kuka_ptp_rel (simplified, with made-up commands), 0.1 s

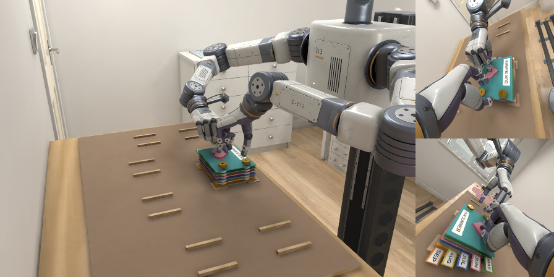R joints 73 51 -91 107 140 -33 -75, 461 -35 76, 0 51 -86, 0 86 51, 0, tips 21 44 81, 17 51 125, 6 43 75, -10 40 66, -22 39 60. L joints 78 47 -80 124 74 -59 20, 443 51 109, -3 -3 -100, -51 86 -1, 36, tips 15 -22 125, 23 -73 125, 6 -73 125, -10 -40 66, -22 -39 59. Torso joints 672. Base. Camera 815 876 518, -31 -87 -39, -94 34 -2

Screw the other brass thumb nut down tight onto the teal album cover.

L: PTP_REL {A1 -0.29, A2 -1.07, A3 -0.01, A4 1.22, A5 -5.06, A6 -3.64, A7 9.45}
L: GRIP(36.4)
